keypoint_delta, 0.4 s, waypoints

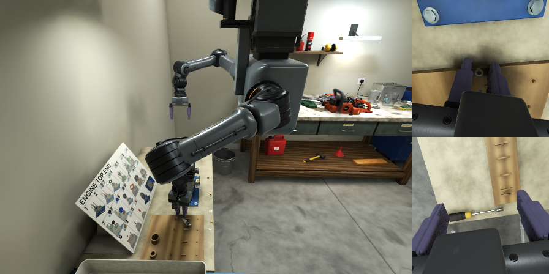R -153 470 1161, 0 97 -26, -100 0 2, 94. L -110 749 680, 0 100 0, 96 0 -27, 24. Base. Camera 772, 0 46 89, 100 0 0

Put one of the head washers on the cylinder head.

R500500500 L500503499486499506513499498 B500500500
